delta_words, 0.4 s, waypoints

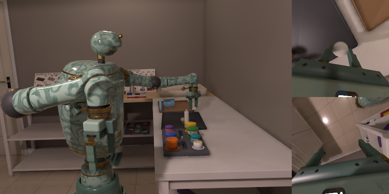R -136 298 661, 1 100 -1, 27 1 96, 110. L 336 427 1770, 0 100 1, 79 0 62, 47. Base. Camera 490, -1 19 98, 100 4 0

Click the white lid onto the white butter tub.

R left 1 tipaway 0 L left 10 up 70 near 40 tipaway 0 close 10 B500500500
